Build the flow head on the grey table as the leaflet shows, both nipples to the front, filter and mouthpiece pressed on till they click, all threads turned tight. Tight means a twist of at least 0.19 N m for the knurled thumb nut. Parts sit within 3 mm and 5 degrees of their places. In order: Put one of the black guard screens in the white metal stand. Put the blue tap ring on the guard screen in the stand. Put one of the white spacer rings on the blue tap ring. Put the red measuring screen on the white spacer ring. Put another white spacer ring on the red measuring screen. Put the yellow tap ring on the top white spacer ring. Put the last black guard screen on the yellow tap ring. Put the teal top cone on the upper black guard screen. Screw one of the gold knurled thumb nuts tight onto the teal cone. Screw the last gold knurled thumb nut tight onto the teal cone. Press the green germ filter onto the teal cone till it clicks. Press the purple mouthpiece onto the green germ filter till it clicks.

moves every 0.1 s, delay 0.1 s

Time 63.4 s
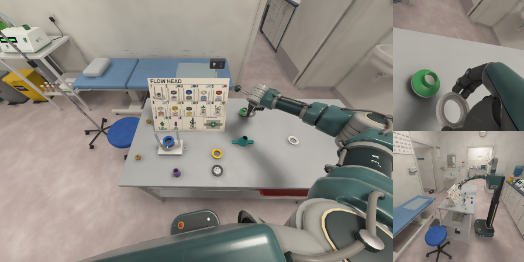C555 R574637377500600500561499579049t515513625i524578626m506578626r490542556l478542551e606567292 E490555

R440484475499482501500e497496505
R440484476499482500500e495496508
R439484476500481500500
R439483475500481500500
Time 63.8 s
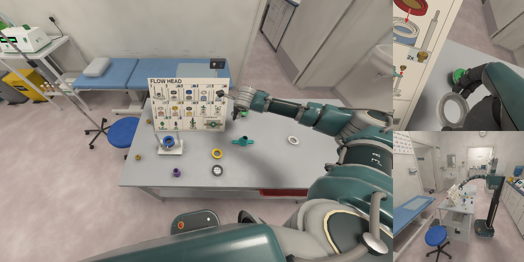C555 R549630368500600501539499592049t515513625i524578626m506578626r490542556l478542551e604565296 E490555

R440483475499482500500
R441483475499482500500e483498518
R440484476500482501500
R440484476500482501500
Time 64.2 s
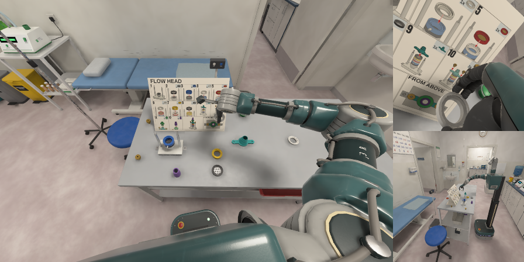C555 R525624358500600500513500599049t515513625i524578626m506578626r490542556l478542551e597566303 E490555

R440484476500482500500
R441483475500481500500e469496523
R440483475500481500500
R440483475500482500500
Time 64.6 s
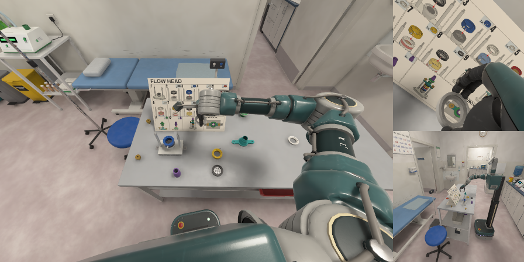C555 R500617349500600500487500599049t515513625i524578626m506578626r490542556l478542551e584565313 E490555

R440484476500482500500
R442486476500482500500e461497518
R446498478500483501500e462501514
R454513481499486501500e466506510
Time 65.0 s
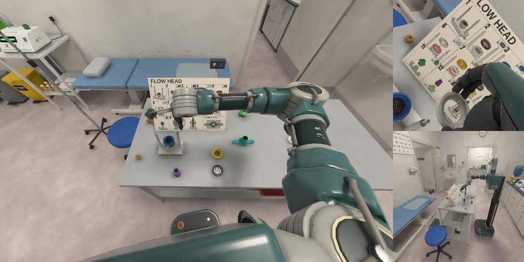C555 R476612340500600500462500592049t515513625i524578626m506578626r490542556l478542551e567565321 E490555

R471531487499491500500
R487540494
R497538497
R500529499501500501500
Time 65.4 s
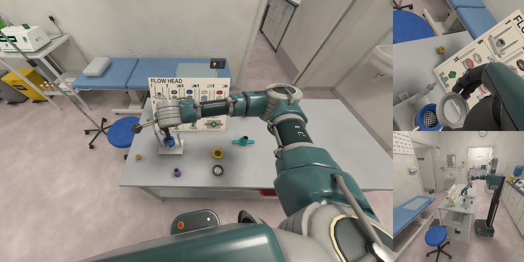C555 R466624336501600499452501588049t515513625i524578626m506578626r490542556l478542551e561572321 E490555

R500518499
R499510499
hold
R499501499
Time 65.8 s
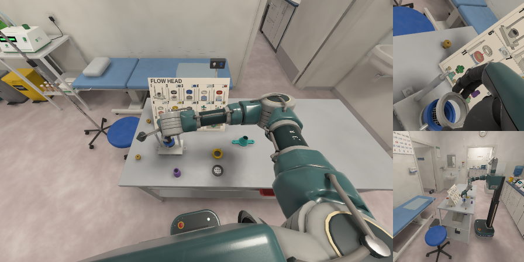C555 R466631336500600500452500588049t515513625i524578626m506578626r490542556l478542551e561575320 E490555

hold
hold
Rt501512499r500501500
hold
R499500498
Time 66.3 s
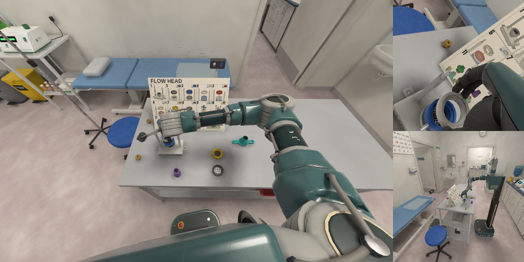C555 R466631336500600500452500588049t516513625i524578626m506578626r490543556l478542551e561575320 E490555

hold
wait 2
R500503500
R500506500
R500510500
